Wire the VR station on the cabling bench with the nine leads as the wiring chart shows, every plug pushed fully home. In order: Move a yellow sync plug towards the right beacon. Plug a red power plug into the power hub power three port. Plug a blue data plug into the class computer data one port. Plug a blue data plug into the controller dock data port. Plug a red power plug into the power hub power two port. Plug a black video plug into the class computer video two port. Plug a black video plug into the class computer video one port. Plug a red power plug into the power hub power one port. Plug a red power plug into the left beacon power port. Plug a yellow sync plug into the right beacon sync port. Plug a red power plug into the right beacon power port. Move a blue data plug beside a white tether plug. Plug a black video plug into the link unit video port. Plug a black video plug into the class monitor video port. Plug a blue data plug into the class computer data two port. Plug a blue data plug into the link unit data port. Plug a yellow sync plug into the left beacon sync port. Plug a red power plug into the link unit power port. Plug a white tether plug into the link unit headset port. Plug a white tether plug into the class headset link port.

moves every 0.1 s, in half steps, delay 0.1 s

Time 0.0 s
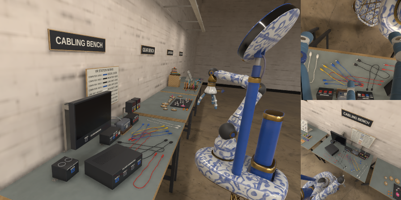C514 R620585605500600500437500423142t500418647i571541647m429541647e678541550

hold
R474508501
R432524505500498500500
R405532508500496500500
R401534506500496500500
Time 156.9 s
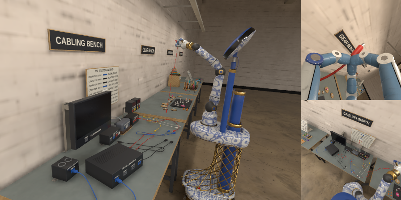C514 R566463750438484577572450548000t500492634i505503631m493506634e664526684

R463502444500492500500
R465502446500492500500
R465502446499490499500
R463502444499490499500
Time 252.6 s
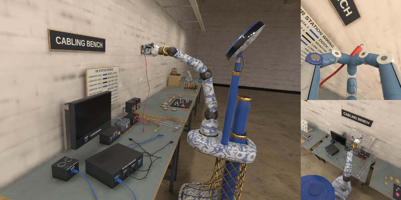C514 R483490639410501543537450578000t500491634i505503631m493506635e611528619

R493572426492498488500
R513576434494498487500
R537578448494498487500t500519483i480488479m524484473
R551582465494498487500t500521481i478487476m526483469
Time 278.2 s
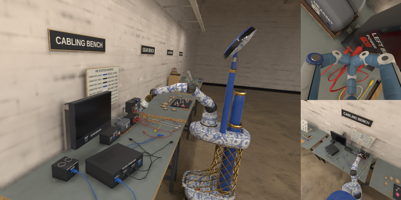C514 R477629671443580519498476597000t500492634i505504631m493507634e589561641

R488500505
R490500504
R491500505t500519484i481488481m524484475
R493500504t500521481i479487477m526483470
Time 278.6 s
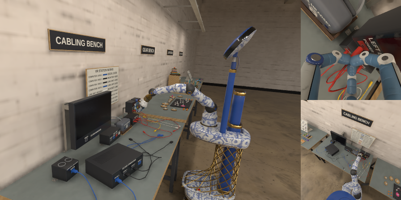C514 R474629672443580519498476597000t500492634i505504631m493507634e587562642

Rt500523479i477486474m527482467
Rt500524478i476485472m528481465
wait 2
R491500505
R485498508
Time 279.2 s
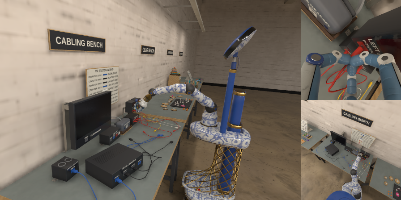C514 R474629672443580519498476597000t500492634i505504631m493507634e587563642

R484500509
R482500510
hold
R490500507
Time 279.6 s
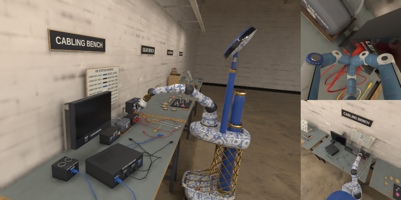C514 R473629673444581519498476597000t500492634i505503631m492507634e585564643

hold
hold
R497500503
R503500500
R504500499
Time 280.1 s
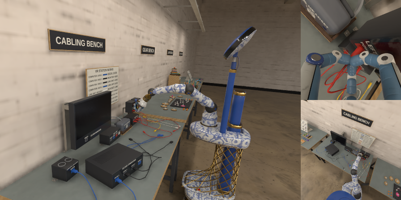C514 R473629673443580519498476597000t500492634i505504631m493507635e586563642

Rt500523479i477486474m527482467
Rt500520483i480488480m524483473
Rt500521481i479487477m526482470
Rt500522480i478486476m527482469
R499498501t500515486i485490484m520486478
R496498501t500500494i499499496m504495491
Rt500490498i511506501m492502497
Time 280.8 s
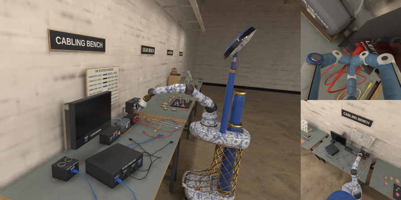C514 R473629673443580519498476597000t500492634i505503631m493506635e586563642

R501494499t500488499i513507502m490504498
R516476494t500489501m489505500
R531460496t500496501i505503502m494503501
R546466518501500499500m498501501
